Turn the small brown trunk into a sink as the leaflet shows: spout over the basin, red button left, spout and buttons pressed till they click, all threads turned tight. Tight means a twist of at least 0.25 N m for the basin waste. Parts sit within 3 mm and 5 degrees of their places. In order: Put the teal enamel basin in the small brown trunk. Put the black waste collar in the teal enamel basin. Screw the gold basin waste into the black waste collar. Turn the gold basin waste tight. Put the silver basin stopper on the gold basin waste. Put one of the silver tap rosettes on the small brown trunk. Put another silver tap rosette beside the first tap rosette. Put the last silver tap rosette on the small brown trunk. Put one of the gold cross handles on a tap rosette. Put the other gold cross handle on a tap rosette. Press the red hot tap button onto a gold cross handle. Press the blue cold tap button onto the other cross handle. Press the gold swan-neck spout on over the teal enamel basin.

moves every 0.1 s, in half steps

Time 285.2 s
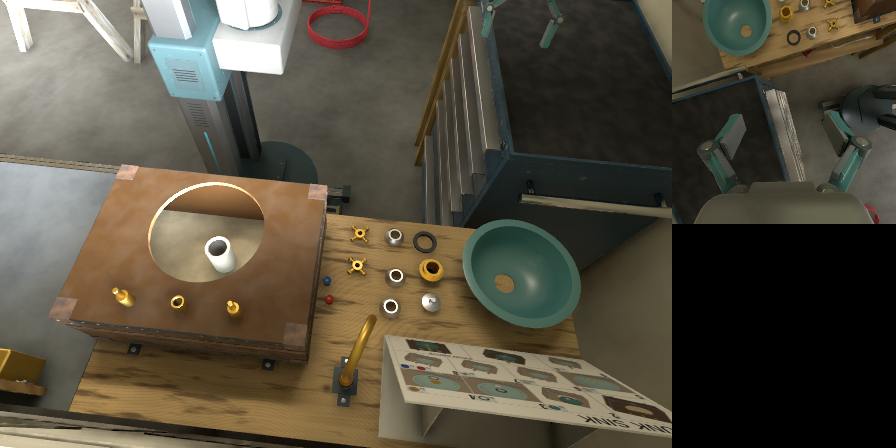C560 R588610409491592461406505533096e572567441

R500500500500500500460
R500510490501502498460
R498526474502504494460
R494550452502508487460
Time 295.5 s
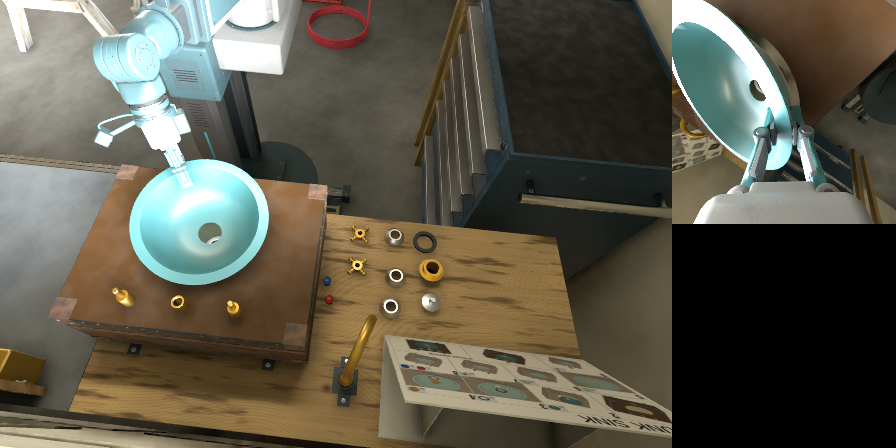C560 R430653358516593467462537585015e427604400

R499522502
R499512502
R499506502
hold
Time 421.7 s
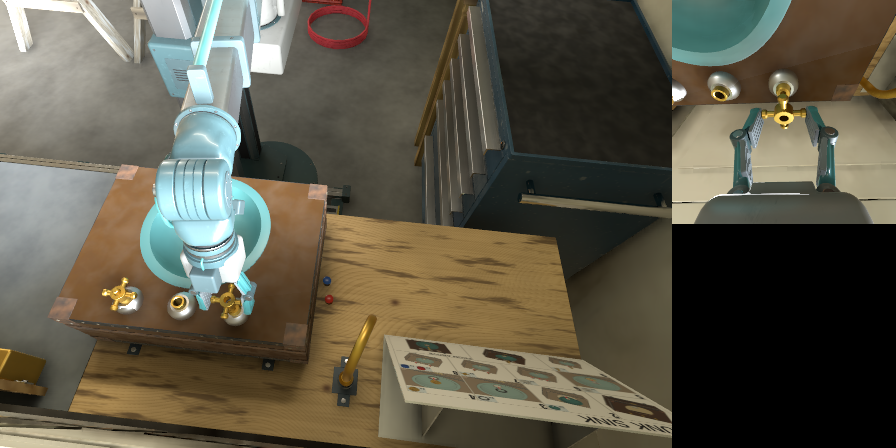C560 R461644293497596474599500490055e461593332

R501532503
R501534503
R500532500
R500522500
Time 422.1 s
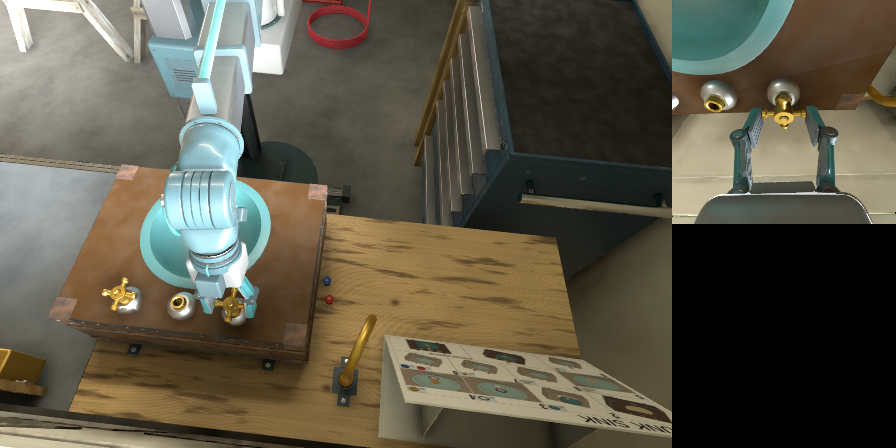C560 R461650293497596473599500490055e461598332

R500514500
hold
hold
hold
R500500500500500500511
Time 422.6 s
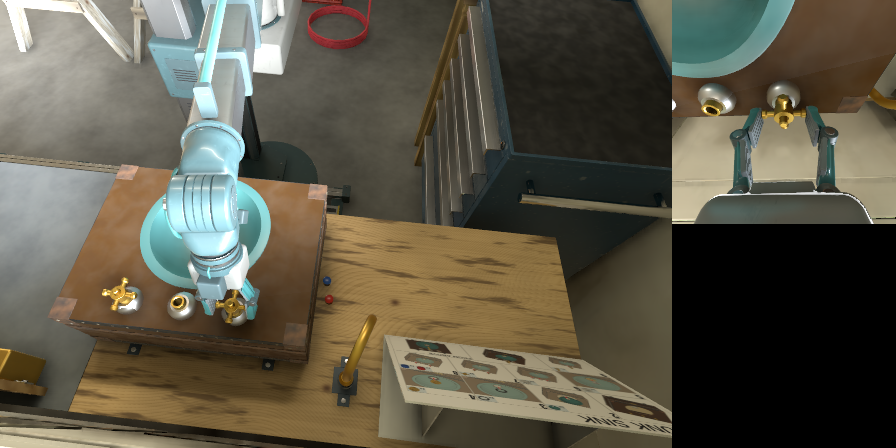C560 R461651293497596474599500490055e461599332

hold
hold
hold
hold
hold
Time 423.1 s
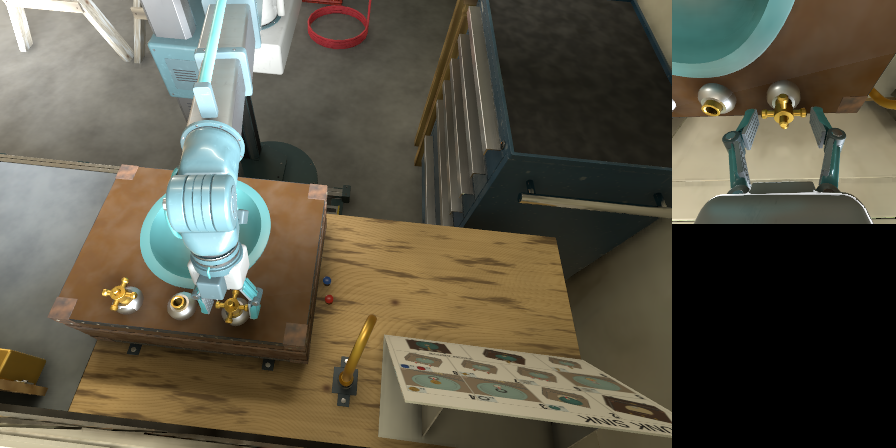C560 R461651293497596474599500490066e461599332

R502484501500502500500
R506468502500506500500
R517464507503516499500
R527472514503524499500
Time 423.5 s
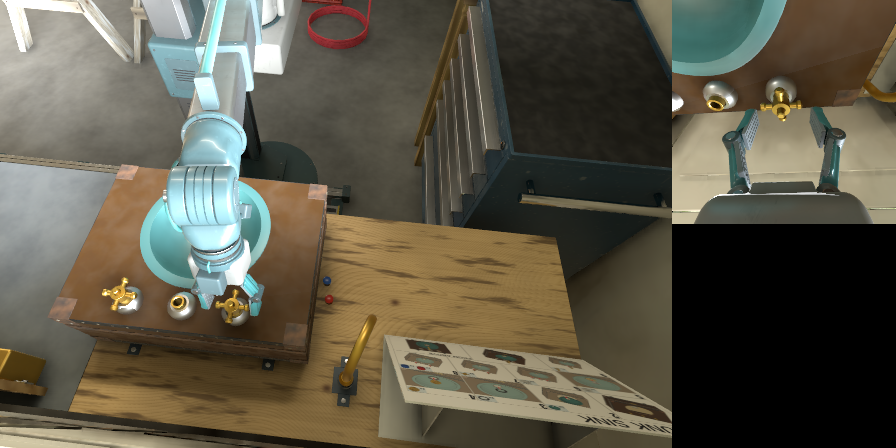C560 R463647293496597474599500485066e463596333

R536484518503534499500
R543492522504542501460
R547498523504546501460
R549504524504548501460
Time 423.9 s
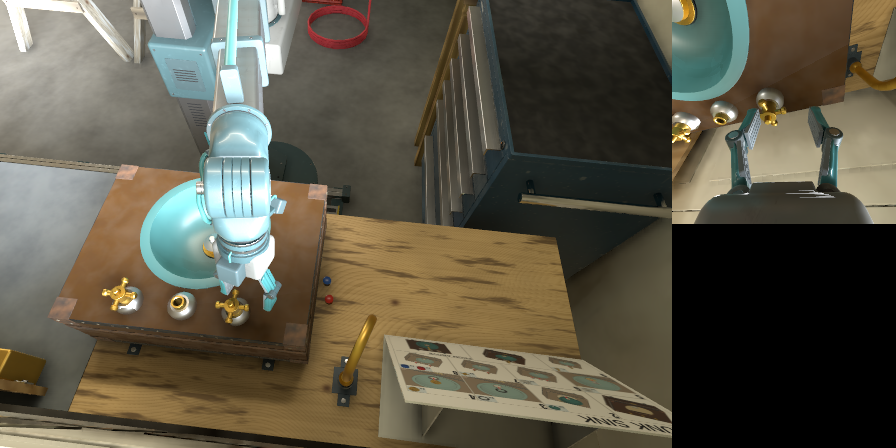C560 R470645297490597478592501461057e471594334

R549506524502546501463
R549508524502546501500
R556508521502544501500
R565508518502542501500
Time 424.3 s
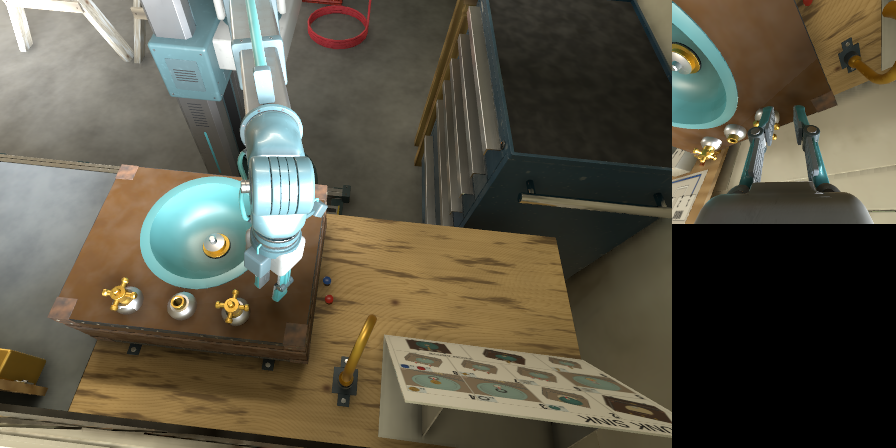C560 R479647301484597483578502438025e482595335

R579508515501540503500
R589508512501538503500
R584510516499540504500
R571512517499542504500
